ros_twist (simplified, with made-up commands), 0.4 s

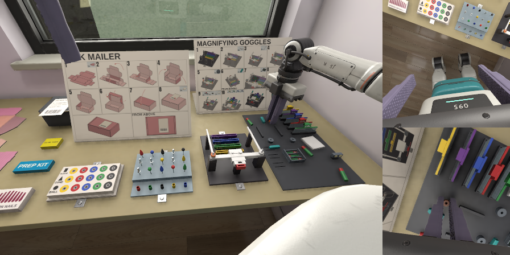R 409 -602 14, 0 0 -100, -97 23 0, 12. L 304 27 386, 0 0 -100, 0 -100 0, 128. Base. Head -33 40. Camera 141 -47 417, 64 -42 -64, -55 -84 0

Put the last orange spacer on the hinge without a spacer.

right_twist: {linear: {x: -0.008, y: 0.015, z: 0.142}, angular: {x: 0.00, y: 0.00, z: 0.05}}
right_gripper: {position: 0.000}
left_twist: {linear: {x: 0.000, y: 0.000, z: 0.000}, angular: {x: 0.00, y: 0.00, z: 0.00}}
left_gripper: {position: 0.128}
cmd_vel: {linear: {x: 0.000, y: 0.000}, angular: {z: 0.000}}
head: {pan: 0.00, tilt: 0.00}
